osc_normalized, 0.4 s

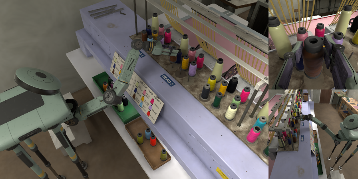R 956 -175 611, 85 -41 -32, -43 -90 0, 42. Base. Camera 184 -1057 1561, 31 59 -75, 85 -53 -7

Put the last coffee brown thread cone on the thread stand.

[-0.003, 0.004, -0.269, 0.000, 0.000, 0.000, 0.67, 0.000, 0.000, 0.000]
